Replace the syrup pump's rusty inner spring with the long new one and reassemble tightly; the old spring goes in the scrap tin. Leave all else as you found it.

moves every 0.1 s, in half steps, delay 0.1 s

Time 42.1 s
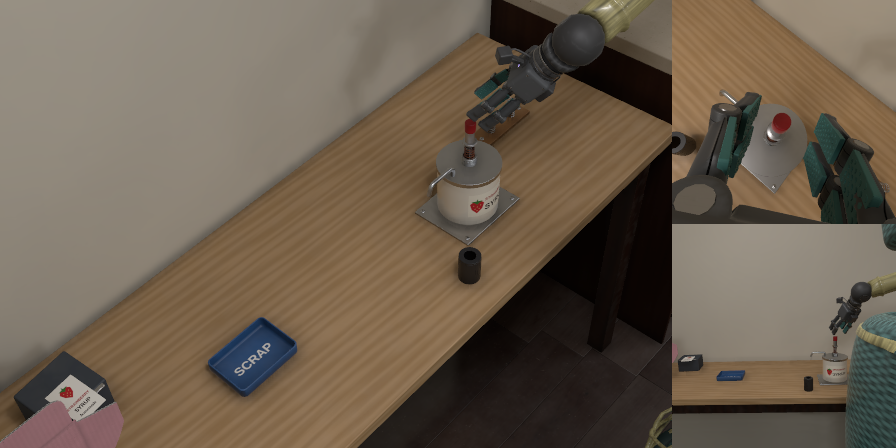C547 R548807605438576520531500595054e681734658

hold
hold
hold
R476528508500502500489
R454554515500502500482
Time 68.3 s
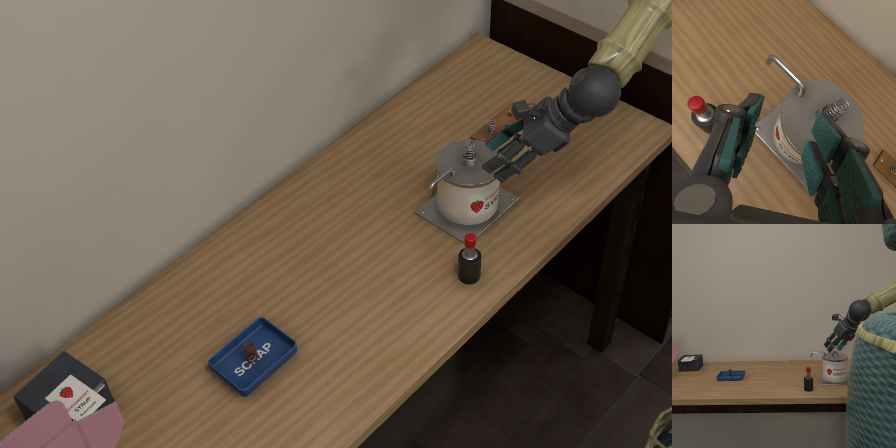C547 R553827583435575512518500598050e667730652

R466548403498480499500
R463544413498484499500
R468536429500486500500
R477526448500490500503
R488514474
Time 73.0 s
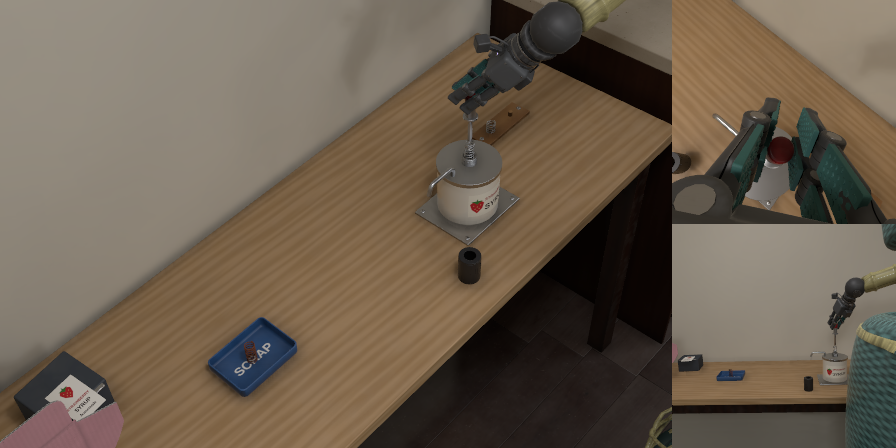C547 R539805608438576521532500595020e676729653

R500542500
R501538498
R501528498
R500514500
R500504500
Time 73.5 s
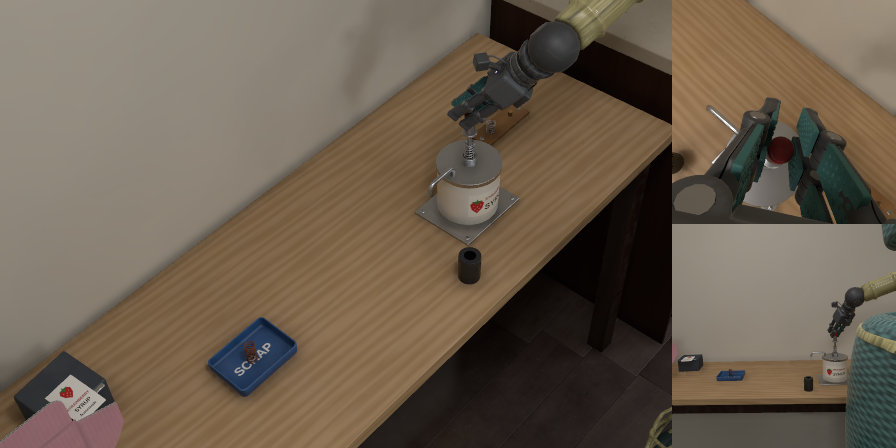C547 R539813609438576521532500595020e673731654

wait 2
R501502498
R498506499
R498510499
R500510500
R501508498
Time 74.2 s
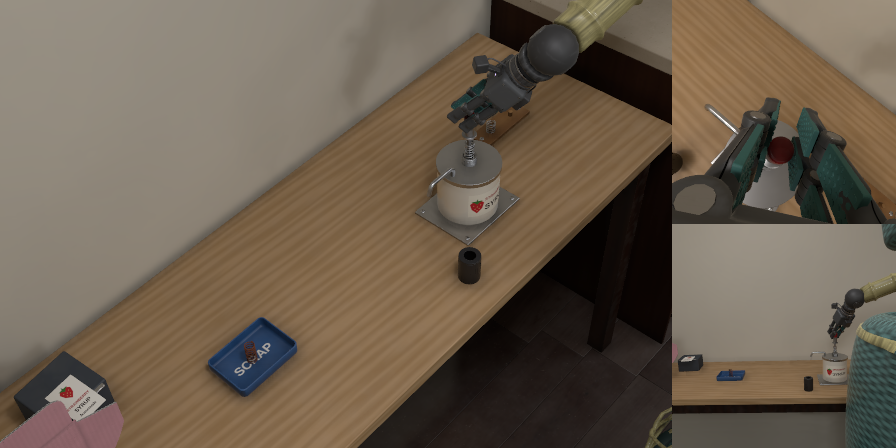C547 R539815609438576521532500595020e672731654

R501508498
R501510498
R500510500
R500514500
R500518500
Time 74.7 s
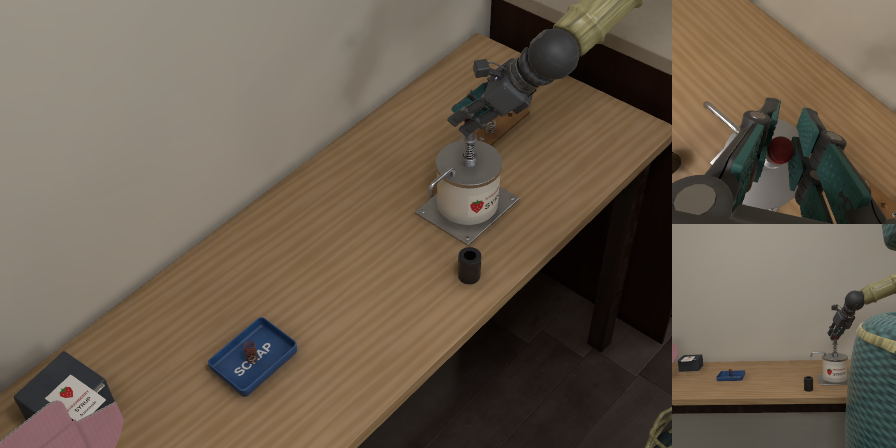C547 R539816608438575521532500595020e671732654

R498518499
R498518499
R500518500
R500518500
R500518500
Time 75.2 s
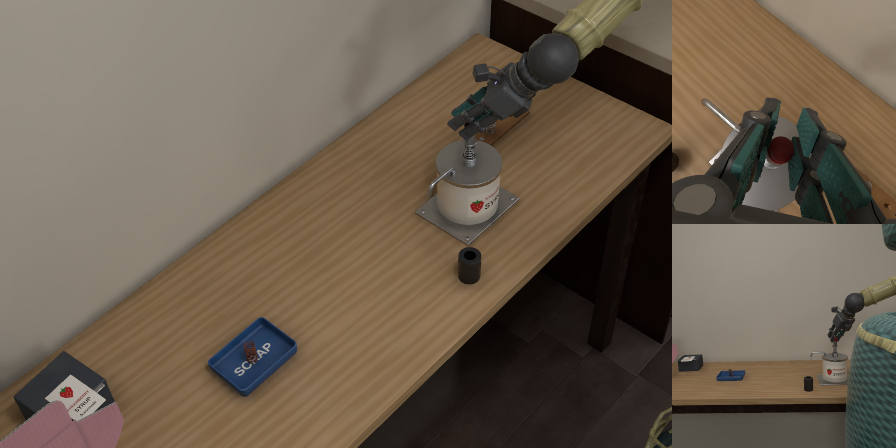C547 R539819608437575521532500595020e671732655

hold
hold
R497510501
R497502501499500497526
R497500501500500500500
R500498500
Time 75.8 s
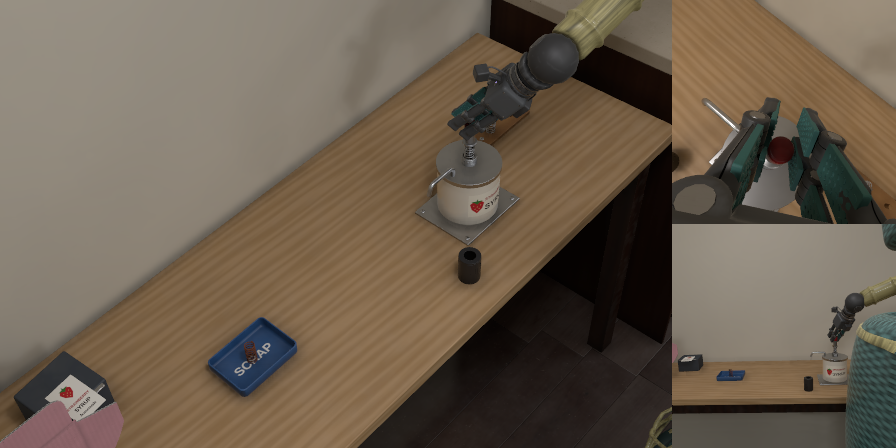C547 R539819609438576520531500595034e670732655

hold
hold
hold
R519468489
R537440478501498498503
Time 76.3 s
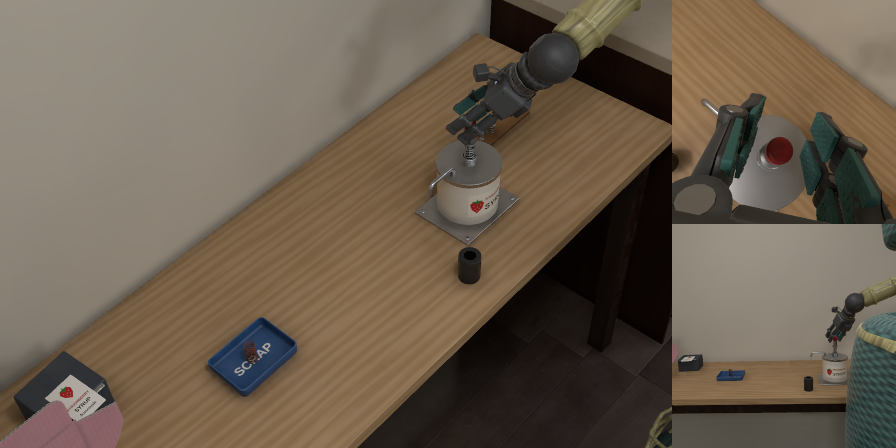C547 R539818608438575521531500595046e673731654

R543446459502490492500
R534476445504480484504e511488492
R524500434503472479500
R520512427504468478503
R517524426504468478500
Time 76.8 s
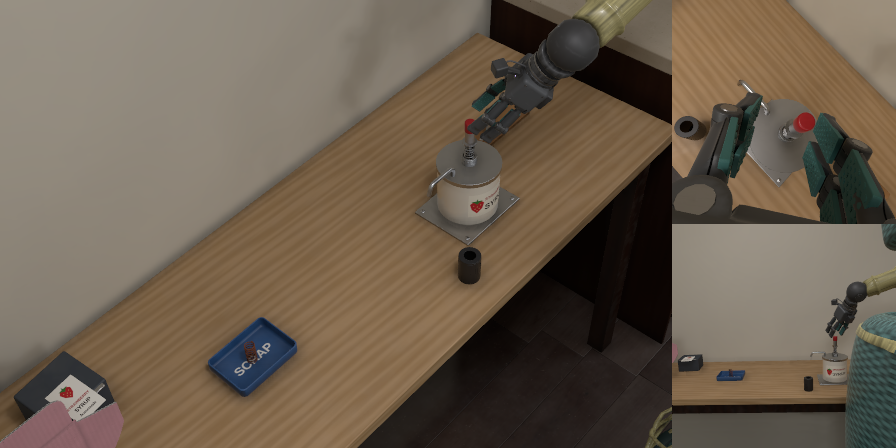C547 R549810595444582513515495599054e675727652

R507536428505468476504
R497546438505468476500
R492546449503468477503
R489548459503470477500
R485550463504470478503
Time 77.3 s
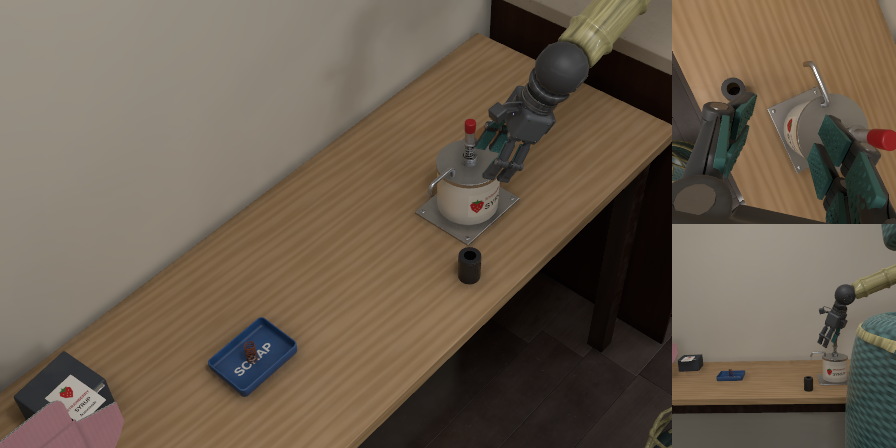C547 R549820579460592503485490598062e659729648

R482554464504468478500
R480556463503468479503
R478560467503470479500
R476564468504470478503
R474566467504470478500
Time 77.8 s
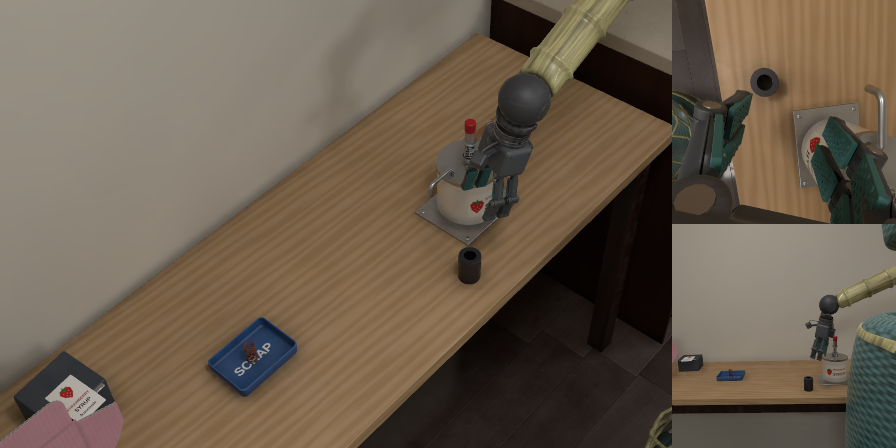C547 R544835570480598499455492589071e637737644

R476562468503470479500
R480552472502474483500
R483542476503480486503
R486532482503484490500
R493522488501488494500
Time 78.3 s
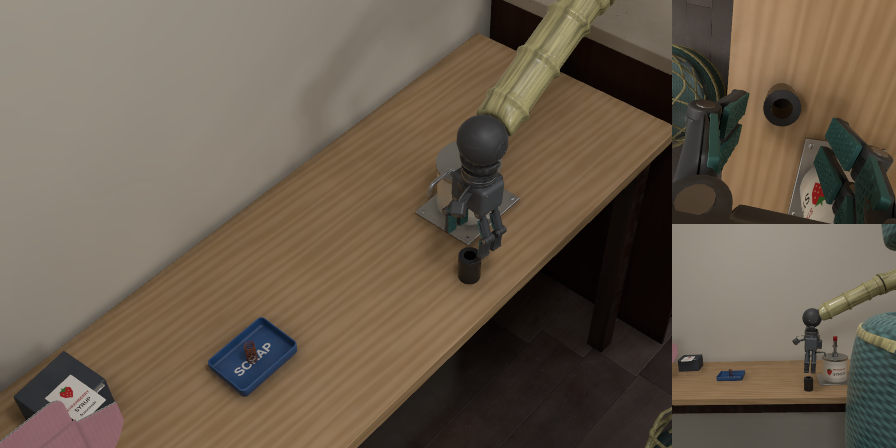C547 R538850562498600499434499575075e619746638

R496512496
R500502500501500498500
hold
hold
R502520501500500500493
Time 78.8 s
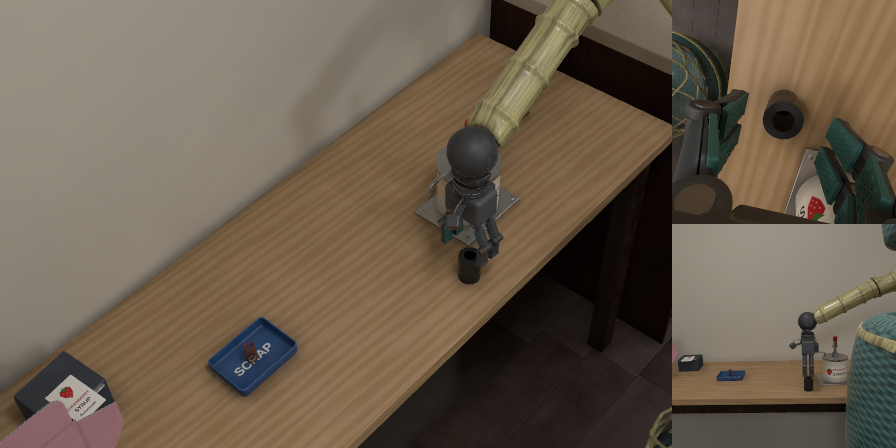C547 R538852561501600500432501573075e617747637

R502540501500500500488
R503544499
R501536498499500502496
R501530498
R500528500
